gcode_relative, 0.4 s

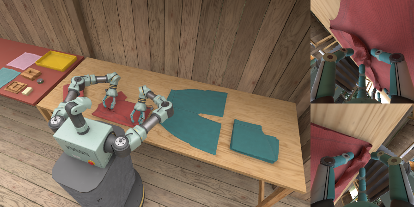R 385 -135 39, -65 0 -76, -76 1 65, 48, tips 0 -32 147, 28 16 147, -28 16 147. L 447 144 40, -64 0 -77, 77 0 -64, 48, tips 0 32 147, 28 -16 147, -28 -16 147. Base. Camera -402 -613 1226, 62 26 -74, 35 -93 -3

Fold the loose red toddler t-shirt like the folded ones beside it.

T1 G91 G1 X10.6 Y0.4 Z9.5 A-0.1 B-3.2 C0.0 S52.1
T2 G91 G1 X10.6 Y0.2 Z9.8 A-0.2 B-3.0 C0.0 S51.3
